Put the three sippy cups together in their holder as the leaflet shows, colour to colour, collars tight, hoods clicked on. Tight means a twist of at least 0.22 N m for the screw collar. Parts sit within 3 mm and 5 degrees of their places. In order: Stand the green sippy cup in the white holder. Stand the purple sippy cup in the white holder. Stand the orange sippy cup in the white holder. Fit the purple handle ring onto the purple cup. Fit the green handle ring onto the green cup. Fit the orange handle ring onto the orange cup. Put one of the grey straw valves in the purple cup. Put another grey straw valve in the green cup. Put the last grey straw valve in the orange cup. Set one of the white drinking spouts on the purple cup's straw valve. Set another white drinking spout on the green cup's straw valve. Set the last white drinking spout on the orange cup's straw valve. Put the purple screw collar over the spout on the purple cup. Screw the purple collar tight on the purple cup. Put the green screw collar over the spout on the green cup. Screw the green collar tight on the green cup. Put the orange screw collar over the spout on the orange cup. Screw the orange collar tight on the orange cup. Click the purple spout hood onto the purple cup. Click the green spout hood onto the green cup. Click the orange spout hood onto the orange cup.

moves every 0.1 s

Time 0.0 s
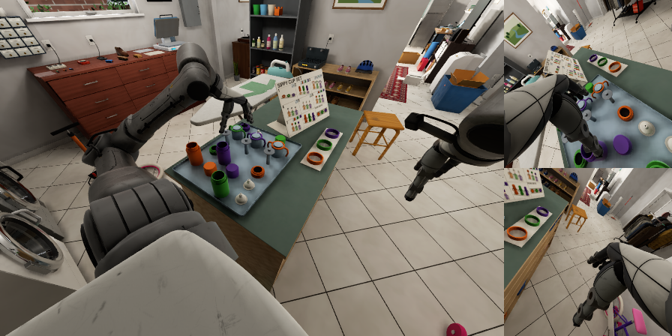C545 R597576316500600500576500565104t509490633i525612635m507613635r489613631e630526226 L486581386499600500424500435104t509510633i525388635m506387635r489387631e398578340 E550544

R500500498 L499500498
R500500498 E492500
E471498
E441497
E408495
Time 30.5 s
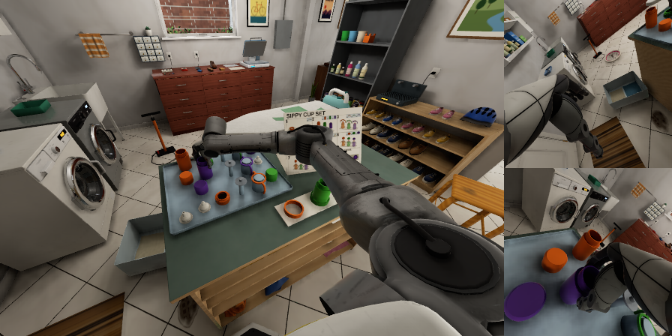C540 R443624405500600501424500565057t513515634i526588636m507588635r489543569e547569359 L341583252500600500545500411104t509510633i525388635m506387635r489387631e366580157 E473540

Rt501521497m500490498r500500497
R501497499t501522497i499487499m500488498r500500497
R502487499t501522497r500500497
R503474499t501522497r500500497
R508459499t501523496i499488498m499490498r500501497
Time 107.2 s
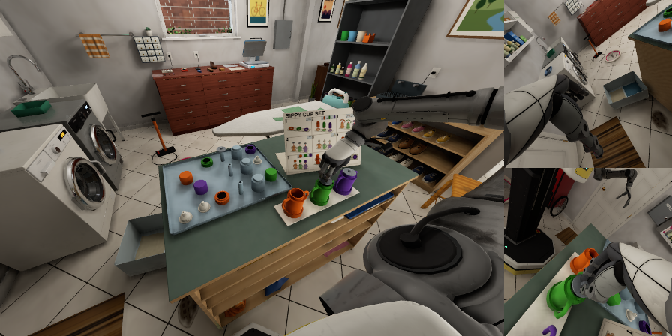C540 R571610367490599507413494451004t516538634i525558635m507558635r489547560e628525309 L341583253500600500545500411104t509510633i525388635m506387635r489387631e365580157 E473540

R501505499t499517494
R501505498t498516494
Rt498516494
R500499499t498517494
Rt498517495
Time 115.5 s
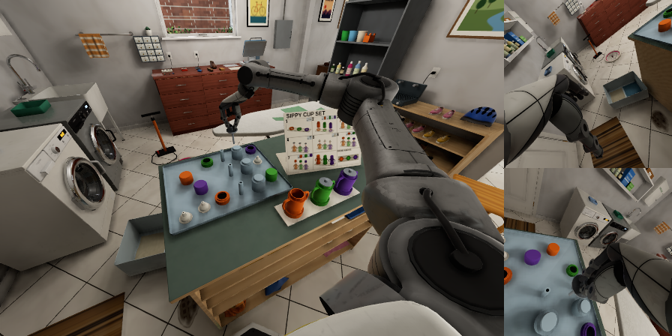C540 R480583415500600502403499523004t516537634i527557636m507556635r489545561e570536356 L341583252500600500545500411104t509510633i525388635m506387635r489387631e366580157 E473540

R546499454498486500500t501517494i496488495r500502499
R546499455498486500500t501517494
R546499455498486500500t501517494
R546499454498486500500t501517494e542492475
R546499454498486499500t501517494
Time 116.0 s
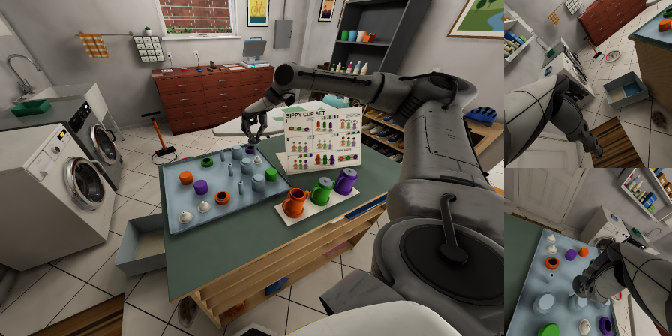C540 R504582390500600502400500498003t516537634i526557636m506556635r489547560e598534344 L341583252500600500545500411104t509510633i525388635m506387635r489387631e366580157 E473540

R545499454498486499500t501517494
R545499454498486500500t501517494
R546499455498486500500t501517494
R546500454498486499500t501517494
R545504454498486499500t500517494m500495497
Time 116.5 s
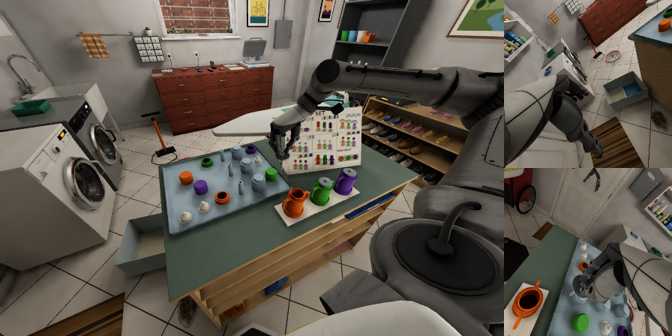C540 R528582366500600501404500473003t516537634i526557636m506556635r489547560e618528325 L341582253500600500545500411104t509510633i525388635m506387635r489387631e365580157 E473540

R543511457498486500500t500517494
R535527465498489500500t500517494
R525542475499492500500t500517494
R514548487t500517495
R505545495t500517495m500495498
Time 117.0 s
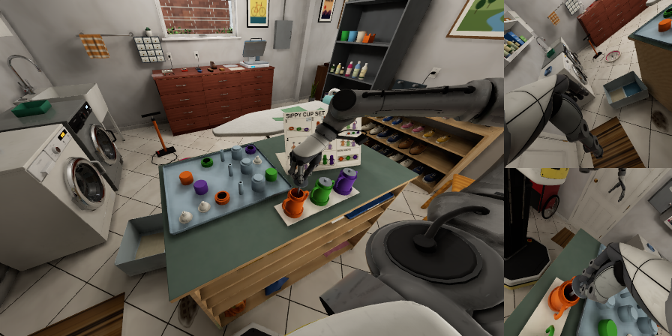C540 R541600353500600500409500459004t516537634i526557636m506556634r489547560e626524312 L341582253500600500545500411104t509510633i525388635m506387635r489387631e365580158 E473540

R501533498499499499500t500517494
R501520499t500517494
R501510499t500517494
R501504498t500517494
R501501499t500517494
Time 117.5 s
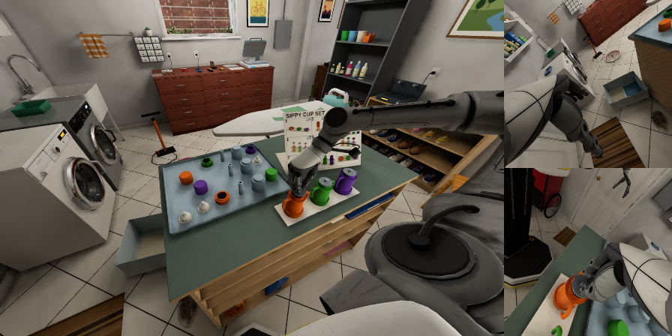C540 R542609353500600500409500458003t516537634i526557636m506556635r489547560e626528315 L341582253500600500545500411104t509510633i525388635m506387635r489387631e365580157 E473540

Rt500517494i497487494
Rt500517494
R500499499t499517494
Rt499517494i496488495
R499499500499500500500t499516494
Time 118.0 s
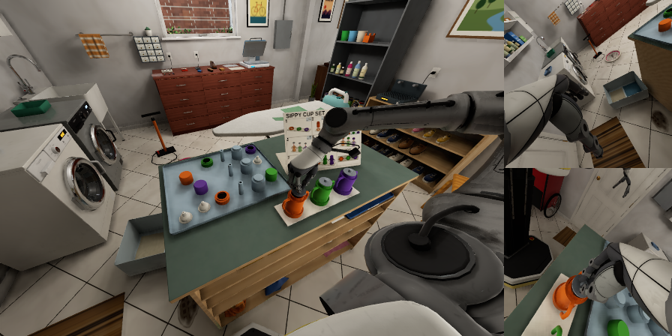C540 R541609353500600500409500458003t516538634i526557636m506557635r489547560e626528315 L341582253500600500545500411104t509510633i525388635m506387635r489387631e365580157 E473540

R498500501498500500500t499517494
R498500501t499516494
R499501500t499516494
R501503499t499516494
R501504499t499516494
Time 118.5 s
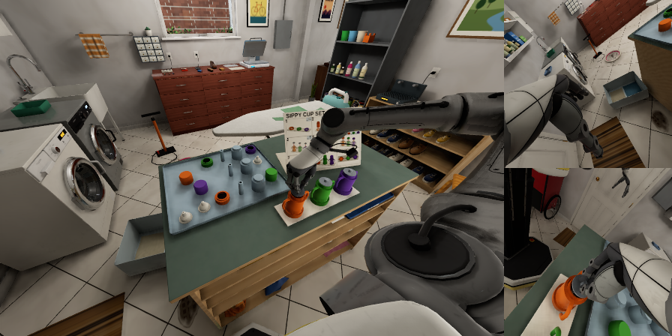C540 R541610353501600498409500458003t516538634i526557636m506556635r489547560e625529317 L341582253500600500545500411104t509510633i525388635m506387635r489387631e365580157 E473540

R501505499t499516495
R501505500t499516495
R501505500t499516495
R500504499t499516494
Rt499517494
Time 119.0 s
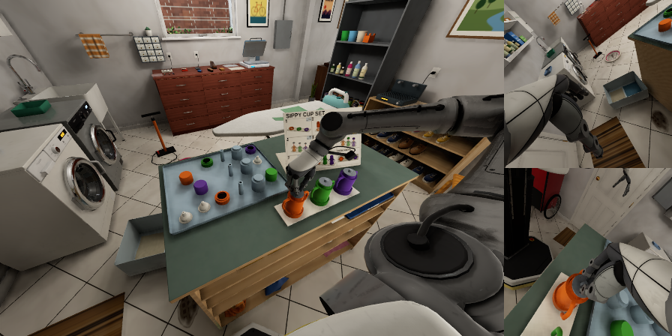C540 R540613353500600498409499458003t516537634i526557636m506556635r489547560e625530318 L341583253500600500545500411104t509510633i525388635m506387635r489387631e365580157 E473540

R501501499t499517494m500496498
Rt499517494
Rt499517494
R501500499t499517494
Rt498517494
Rt498517494
Rt498517494
R501499499t498517494
Rt498517494
Rt498517494
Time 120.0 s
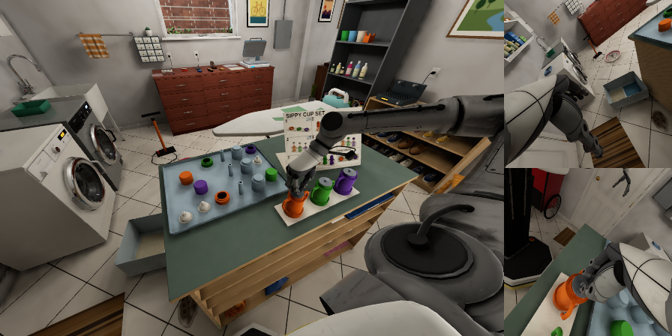C540 R541612353500600498409499458003t516537634i526557636m506557635r489547560e625530317 L341582253500600500545500411104t509510633i525388635m506387635r489387631e365580157 E473540

Rt498517494
Rt498512496i498491496m500497498
Rt499503499i499497499m500499500
R501501499500499500500t500499500i500501500m500501500
hold
Rt500499500i500501500m500502500
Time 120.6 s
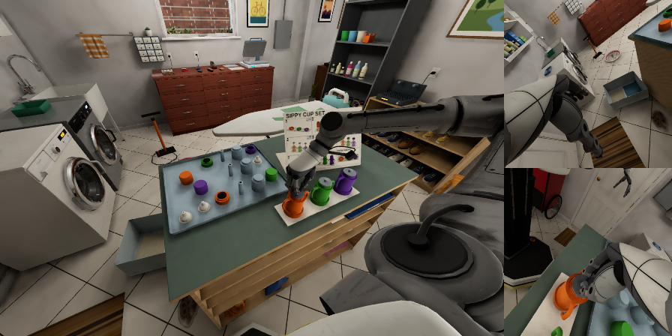C540 R541613353500600498409499458006t516535634i526558636m506558635r489547560e625530318 L341583253500600500545500411104t509510633i525388635m506387635r489387631e365580157 E473540

Ri500501500
Rt500497500i500504500m500504500
Rt499493500i500511500m500511500r500498503
Rt499493500i500516499m500514500r500499505
Rt499493500i500515499m501509501r500499506
R500499500i499510499m501502501r500499506
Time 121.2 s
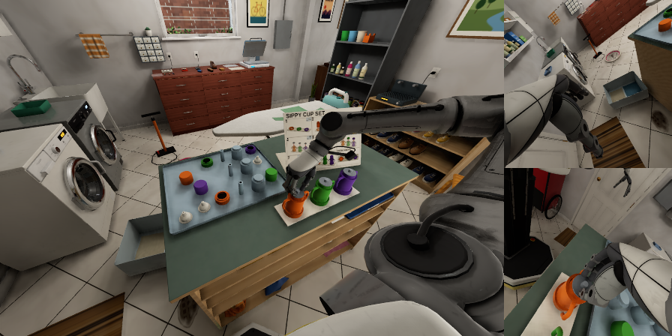C540 R541613353501600498409500458026t515529634i526572635m506571635r489546565e625530318 L341583253500600500545500411104t509510633i525388635m506387635r489387631e365580157 E473540

R498492504500502500500t499493500i499502500m501502500r500499505
R496485511500506500500t499496500i500498501m500502500r500498504
R490487527500513500500t500500501i500497501r500499503
R482494542500520500500t500503500
R478500553501525500500t501504500
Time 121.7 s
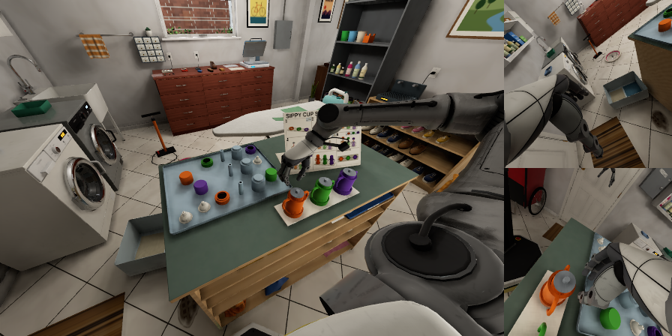C540 R536608365500600497403500475032t514525634i526573635m507573635r489543571e622532322 L341582253500600500545500411104t509510633i525388635m506387635r489387631e365580158 E473540

R477502557501527500500t501503500
R476503557502527500500
R476503556502527500500e478514526
R476502556502528500500e475511526
R476502557503528500500
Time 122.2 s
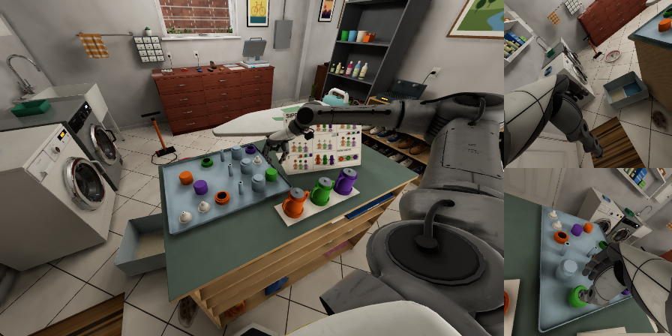C540 R523610395500600497403501525029t515528634i525573635m507573635r489544571e611540335 L341582253500600500545500411104t509510633i525388635m506387635r489387631e365580157 E473540

R476503557503528500500
R476504557503528500500
R477510556503527499500
R477516554503525499500
R482526541503520500500e464523519
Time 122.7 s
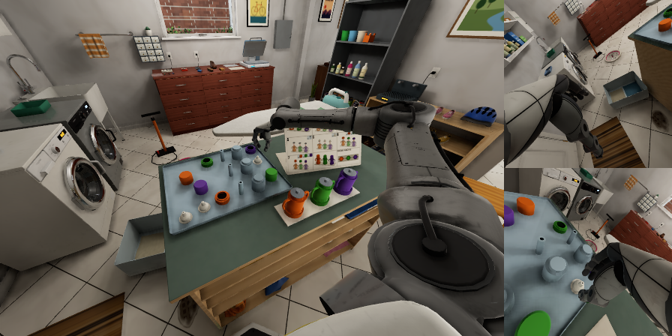C540 R510615426500600498427502568029t515528634i525573635m507573635r489544571e592550350 L341582252500600500545500411104t509510633i525388635m506387635r489387631e366580157 E473540

R489533526503514500500e474522512
R496529513502507500500
R500519504
R501511499
R501506499
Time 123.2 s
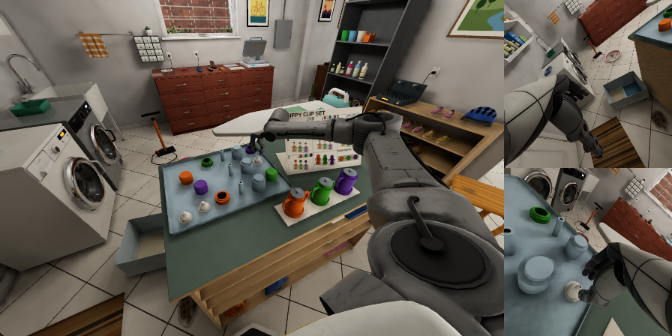C540 R507627433500600499436501577029t515528634i525573635m507573635r489544571e585558353 L341582252500600500545500411104t509510633i525388635m506387635r489387631e366580157 E473540

R500503499
hold
hold
R501499499
Rt500501500i500499500m500499500
R501505499t501505500i500495500m500495500
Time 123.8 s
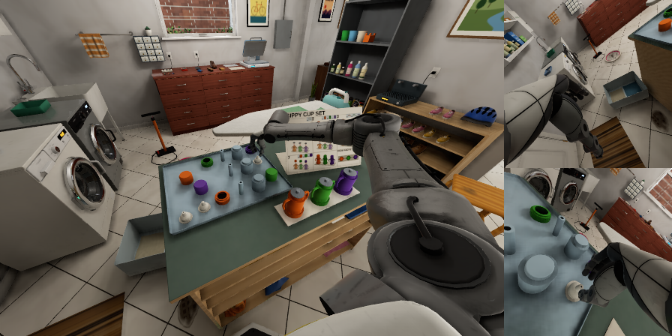C540 R507628433500600500436500577029t515528634i525573635m507573635r489544571e585558353 L341582252500600500545500411104t509510633i525388635m506387635r489387631e366580157 E473540

R501512498501501500500
R501514498t500502500i500498500m500499500
R501511499t500504499i500498499m500498499r500500499
R501506499t500500501i500499500m500499500r500499500
R501503499t501503500i500496500m500496500r500499500
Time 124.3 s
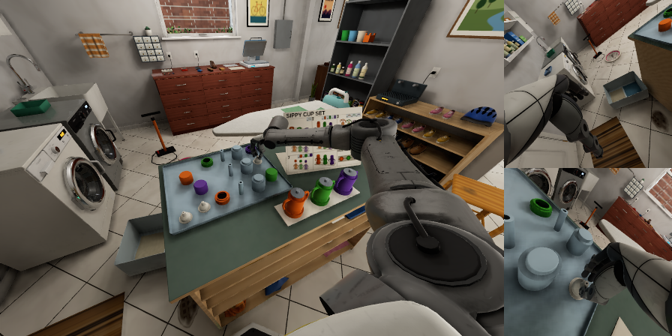C540 R507634433500600500437500577018t516534634i525568635m507568635r489543571e585562353 L341582252500600500545500411104t509510633i525388635m506387635r489387631e366580157 E473540

Rt501503501m500496501r500500501
Rt501506500i500495500m500496500
Rt501505500i500495500m500495500r500501500
Rt501506500i500495500m500495500
Rt500501500i500495500m500499500
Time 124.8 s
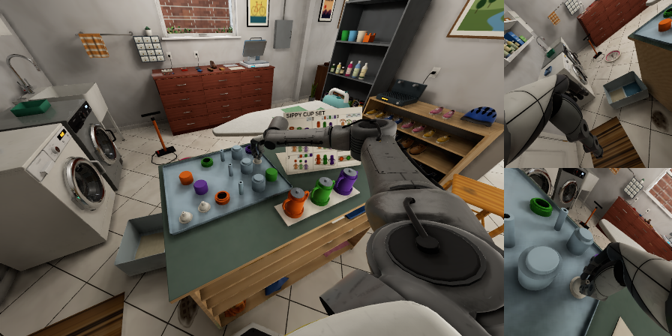C540 R507634433500600501437500577008t516538635i526562636m507563636r489544571e584562353 L341582252500600500545500411104t509510633i525388635m506387635r489387631e366580157 E473540

Ri500495500m500501500
Rt501507498i499498499m500496498
Rt502513496i499497498m500493497r500500497
Rt502514496
Rt501512496i499496498r500500497
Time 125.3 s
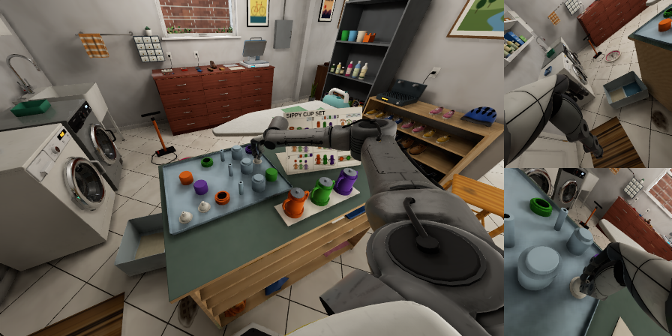C540 R507634433500600501437500577005t517540635i526560635m507562636r489544569e584562353 L341582252500600500545500411104t509510633i525388635m506387635r489387631e366580157 E473540

Rt501512496r500500497
R500499499t501511496r500500497
Rt501511497i499495499r500500497
Rt501511497r500501497
hold
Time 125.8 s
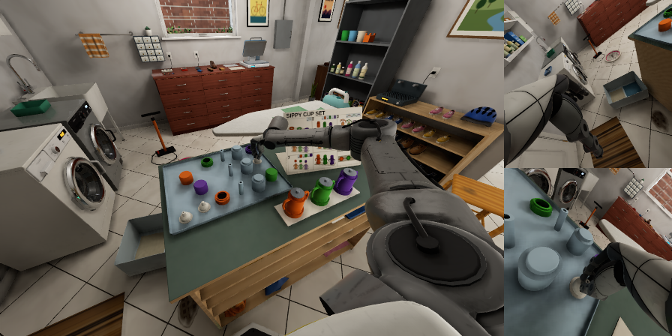C540 R507634433500600501437500577005t517540635i526560636m507562636r489544565e584562353 L341582252500600500545500411104t509510633i525388635m506387635r489387631e366580157 E473540

Rt501511496r500501497
R502494499
R503484497
R510472490500499500500t501511497r500501498
R521464480
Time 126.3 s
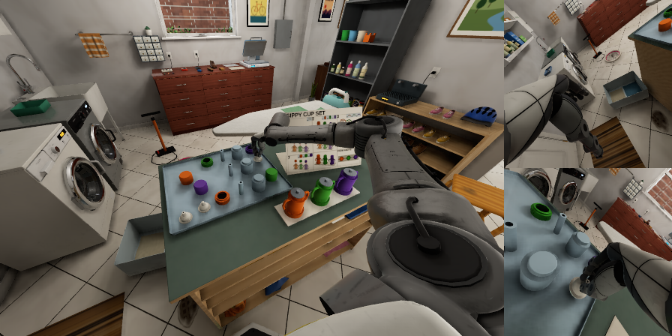C540 R509628431500600501436500577005t517540634i526560636m507562636r489545562e588558351 L341582252500600499545500411104t509510633i525388635m506387635r489387631e366580156 E473540

R531463470500498500500t501512497i499495498r500501499e538470481 Le499498501
R539468462499497500500t501513496i499494498m499492497
R544474459499497500500t501515495i498494497
R546478458499497500500t501515494i498493497m499491496
R546480459498497501500t501515495
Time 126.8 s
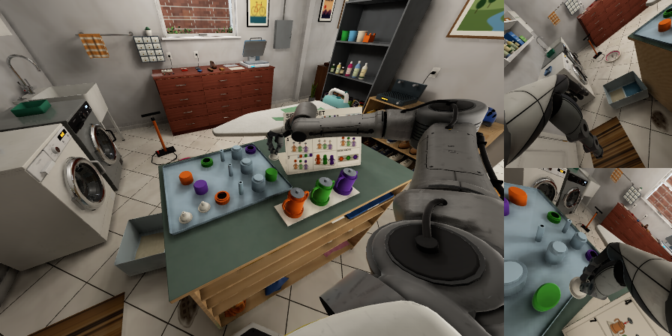C540 R529612413500600502433499574004t517541635i525560635m507562636r489546561e611543336 L341582252500600500545500411104t509510633i525388635m506387635r489387631e366580157 E473540

R549480461498497500500t501514495
R551480464499497500500t501514495
R554479467499496500500t501514495i499494498
R556480471498497500500t501514495
R557480475498497500500t501514495
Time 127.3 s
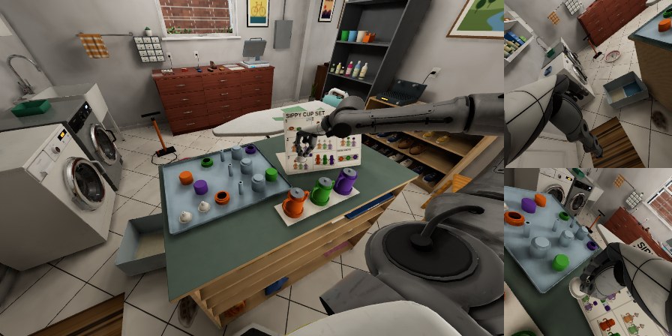C540 R556602395500600501429499571004t517541634i526560635m507562636r489546561e628526311 L341582253500600500545500411104t509510633i525388635m506387635r489387631e365580157 E473540

R558480479499497500500t501514495
R560480482499497500500t501514495
R561482484499497500500t501514495e509489466
R562485485499497500500t501514495
R557497487499497500500t501514495
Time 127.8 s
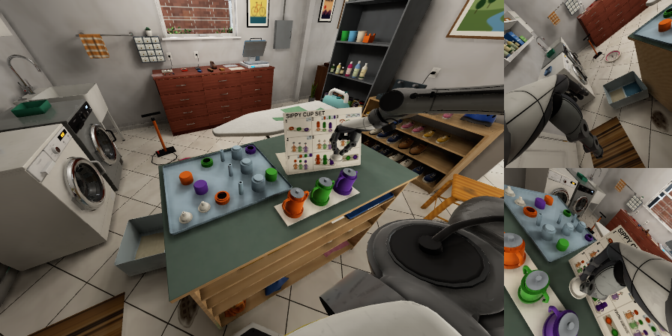C540 R588592385499600501425498567004t517541634i526560635m507562636r489546561e633516290 L341583253500600500545500411104t509510633i525388635m506387635r489387631e365580157 E473540

R545515489499497499500t500514495
R530524493499498499500t500514495
R514522497t500514496
R504515499t500512496i499495498
R500508498t500510497m500492497
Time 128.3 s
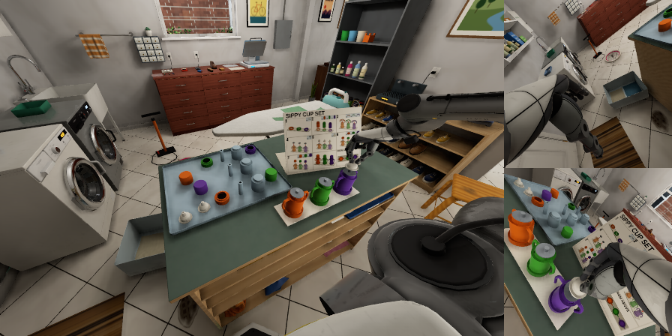C540 R601602382499600500423499564004t517541635i526559635m507562636r489546561e634517289 L341582253500600499545500411104t509510633i525388635m506387635r489387631e365579157 E473540

R500503498t500510497i499496499m500493497
Rt500510497
Rt500510497
Rt500510497
Rt500510496
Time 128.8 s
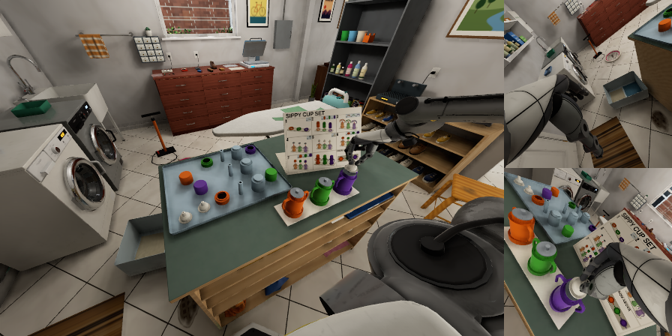C540 R602603382500600500424500565004t517541635i526559635m507562636r489546561e634518289 L341582253500600500545500411104t509510633i525388635m506387635r489387631e365580157 E473540

Rt500510496
Rt500510496
Rt500510497
Rt500510497
R500499499t500510497
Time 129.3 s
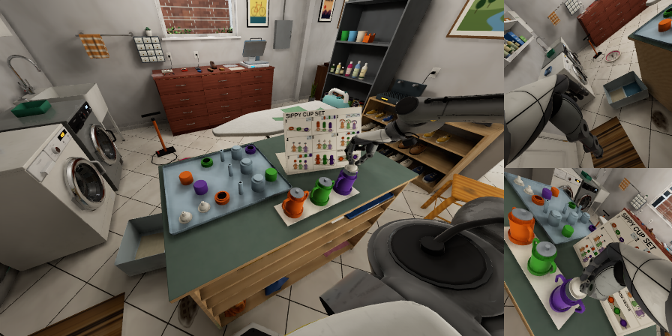C540 R601603382500600500424500565004t517540634i526559635m507562636r489546561e634517289 L341582253500600500545500411104t509510633i525388635m506387635r489387631e365580157 E473540

Rt500510497
Rt500510497
Rt500510497
R501499496504500502500t500510497
R502500494508500505500t500510497
R502500495506500504500t500510497
R501500497t500510497
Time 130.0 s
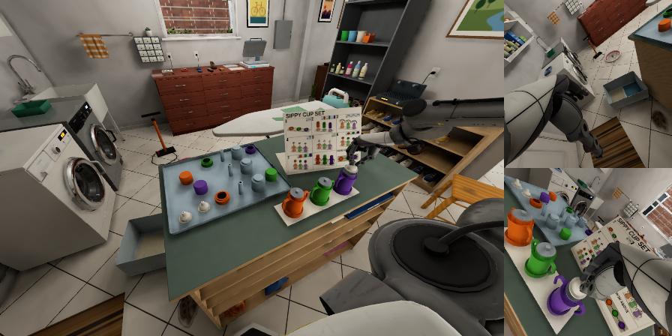C540 R602603381495600508424491564004t517540634i526559635m507562636r489546561e634517286 L341582253500600500545500411104t509510633i525388635m506387635r489387631e365580158 E473540

R500502499t500510497
R500504500t500510497
R500505499t500510497
R500505498t500510497
R501505498501500500500t500510497
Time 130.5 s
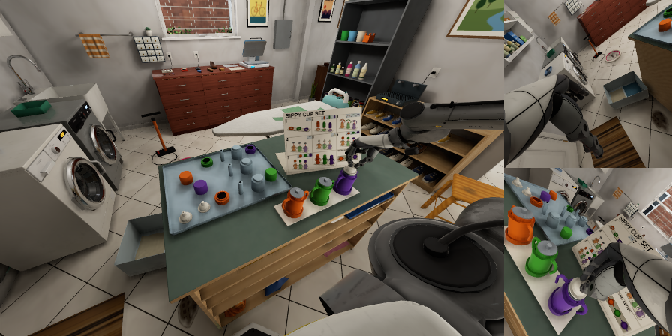C540 R602606381495600508424491564004t517540634i526559635m507562636r489546561e634518287 L341582253500600500545500411104t509510633i525388635m506387635r489387631e365580157 E473540

R501505499t500510497
R500504499t500510497
R500502499t500510497
R500501499t500510497
Rt500511497i499496498m499492496
Rt500513496i498495498m499491496
Rt500510497i499496498m500494497
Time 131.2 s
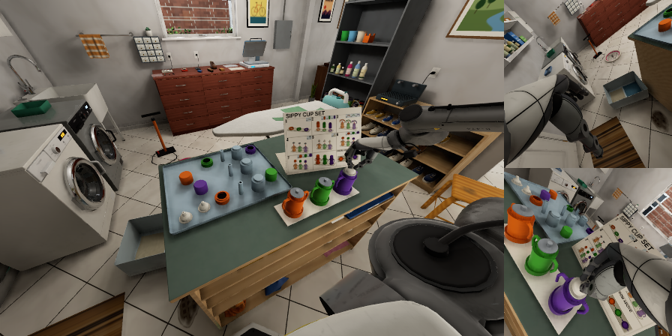C540 R602607381495600508424491564004t517540634i526559635m507562636r489546561e635518287 L341583253500600500545500411104t509510633i525388635m506387635r489387631e365580157 E473540

R500500499500499500500t500503499i500499500m500498499
Rt500499500i500501500m500501500
Rm500501500
Rt500499500i500501500
Rt500499500i500501500m500501500
Rt499497500i500504500m500504500
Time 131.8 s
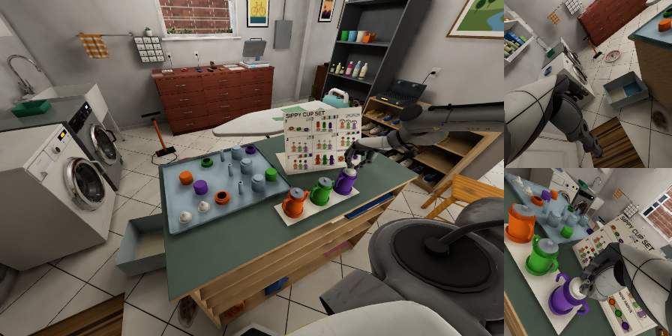C540 R602607381495600508423491564009t516538635i526561635m507564636r489546561e635518287 L341582253500600500545500411104t509510633i525388635m506387635r489387631e365580157 E473540

Rt499493499i500509500m500507499r500499503
Ri500509500m500507499r500498506
Rt499496500i500505501m500503500r500497507
Ri500501500r500499506
R500492499t499497500i500503500m500502500r500500505
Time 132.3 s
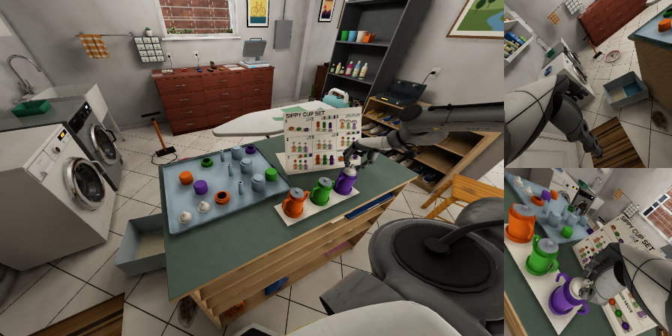C540 R602607381495600508423491564022t515531634i526569635m507570636r489544568e635518287 L341582253500600500545500411104t509510633i525388635m506387635r489387631e365580157 E473540

R499481499r500500503
R489470497500499500500r500500502
R474463494
R457468492499499499500
R445481490
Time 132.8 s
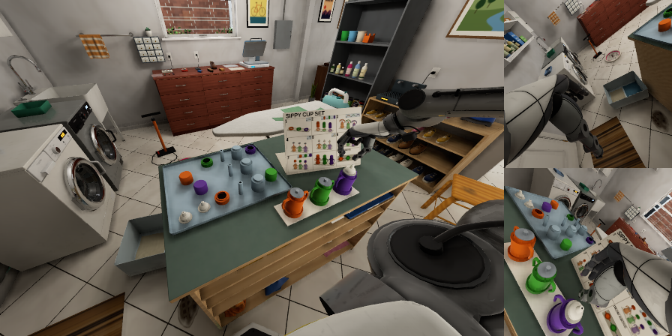C540 R588592379496600507423493563028t515529634i526573635m507573635r489544571e634514283 L341582253500600499545500411104t509510633i525388635m506387635r489387631e365580158 E473540

R438494490499499500500
R436503490499499500500
R437508489
R437510488500499500500e496510528
R437510488
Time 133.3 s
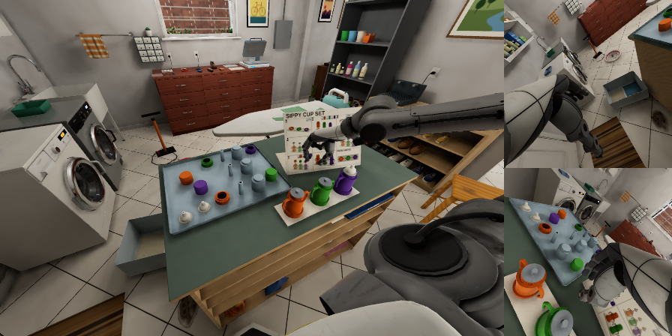C540 R554595373498600505421495562028t515529634i526573635m507573635r489544571e631514293 L341583253500600499545500411104t509510633i525388635m506387635r489387631e365580157 E473540

R437510489499499501500
R437511489499499501500
R437510490
R437509490500499500500
R437510489499499500500
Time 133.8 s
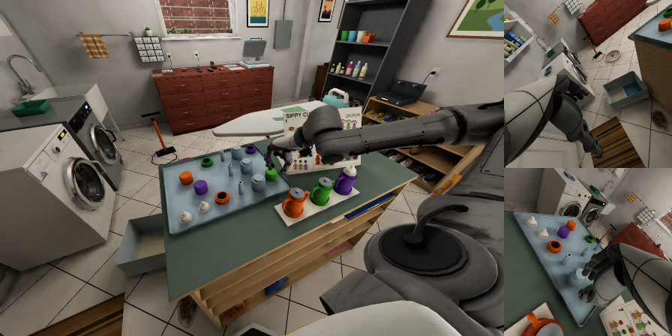C540 R519600368499600503420497560028t515529634i526573635m507573635r489544571e624532319 L341583253500600499545500411104t509510633i525388635m506387635r489387631e365580157 E473540

R437510489499499500500
R438510489e454542552
R438509489500499500500e449537548
R437509488500499500500e442536542
R438510488499499500500e438533537
